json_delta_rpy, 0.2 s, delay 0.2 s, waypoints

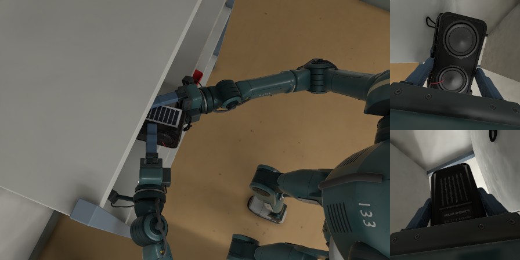R 572 -34 997, 74 67 11, -4 20 -98, 88. L 545 27 1016, 38 -91 -17, 0 -18 98, 84. Camera 427 239 1805, 4 -33 -94, -93 -37 9

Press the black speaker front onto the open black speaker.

{"right": {"position": {"x": 0.1, "y": 0.2, "z": 1.2}, "rotation": {"roll": 0.7, "pitch": 0.6, "yaw": 0.0}, "grip": 0.71}, "left": {"position": {"x": -0.2, "y": 0.3, "z": -1.8}, "rotation": {"roll": 0.5, "pitch": -0.3, "yaw": -0.1}, "grip": 0.67}}
